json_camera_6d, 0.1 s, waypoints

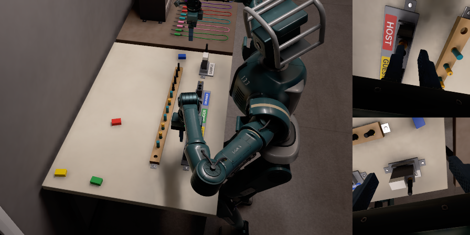R 81 -427 1635, -1 66 75, 18 -73 65, 110. L 37 83 1278, -2 66 75, -98 -14 10, 23. Base. Camera 1995, 1 -66 -75
{"right": {"position": [0.081, -0.427, 1.635], "rotation": [-0.984, -0.137, 0.114, 0.178, -0.735, 0.655], "gripper": 0.110}, "left": {"position": [0.037, 0.083, 1.278], "rotation": [-0.174, 0.738, -0.652, -0.985, -0.143, 0.100], "gripper": 0.023}, "base": [0.000, 0.000, 0.000]}

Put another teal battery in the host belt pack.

{"right": {"position": [0.081, -0.427, 1.635], "rotation": [-0.984, -0.141, 0.111, 0.179, -0.734, 0.655], "gripper": 0.110}, "left": {"position": [-0.023, 0.074, 1.298], "rotation": [-0.172, 0.732, -0.659, -0.985, -0.143, 0.099], "gripper": 0.030}, "base": [0.000, 0.000, 0.000]}
